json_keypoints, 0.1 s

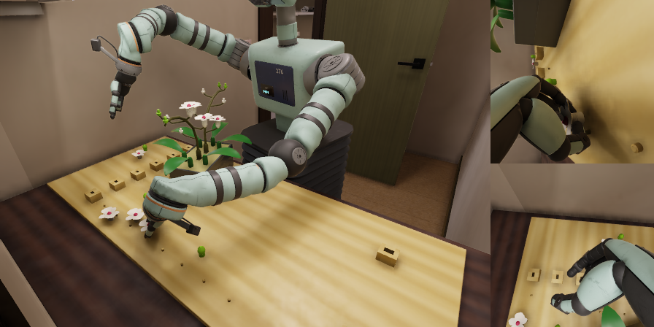R 623 -86 245, 53 42 -74, -9 -83 -54, 17, tips 13 19 105, 12 61 105, 6 36 62. L 658 156 24, 47 -27 -84, 50 86 0, 4, tips 15 -26 90, 16 -48 92, 5 -37 58. Base. Camera 759 692 474, -52 -70 -49, -80 61 -3
{"right": {"points": [558.8, -136.6, 333.4, 624.3, -70.6, 255.3, 620.8, -101.8, 235.0], "thumb": [13.1, 18.6, 104.6], "index": [12.4, 61.0, 105.0], "middle": [5.7, 36.1, 62.1]}, "left": {"points": [601.2, 188.9, 125.0, 663.9, 166.7, 24.3, 651.8, 146.0, 24.2], "thumb": [15.0, -25.9, 90.0], "index": [15.7, -48.1, 91.6], "middle": [5.4, -36.7, 57.6]}, "base": [0.0, 0.0, 0.000]}

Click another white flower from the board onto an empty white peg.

{"right": {"points": [558.9, -136.5, 333.4, 624.4, -70.4, 255.3, 620.9, -101.9, 234.9], "thumb": [13.3, 18.5, 104.6], "index": [12.4, 60.9, 105.0], "middle": [5.7, 36.1, 62.3]}, "left": {"points": [601.1, 189.2, 139.3, 662.5, 165.0, 38.6, 652.4, 147.7, 38.6], "thumb": [15.4, -29.0, 88.6], "index": [16.2, -44.8, 89.7], "middle": [5.4, -36.6, 55.6]}, "base": [0.0, 0.1, 0.000]}
